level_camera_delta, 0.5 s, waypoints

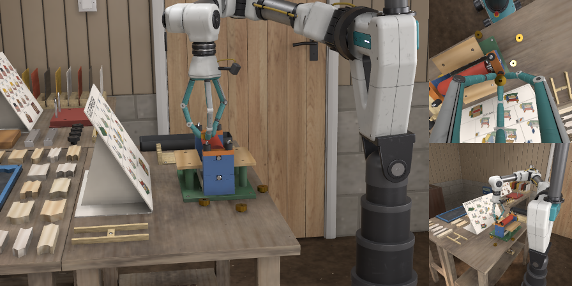R -31 415 1785, 0 100 0, -75 0 -66, 23, tips 0 -17 198, 15 9 199, -16 9 199. Base. Camera 588, -1 24 97, 100 2 0

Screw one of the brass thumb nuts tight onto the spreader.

R501509500500500500486t500508498i488495496m512493496 B500500500
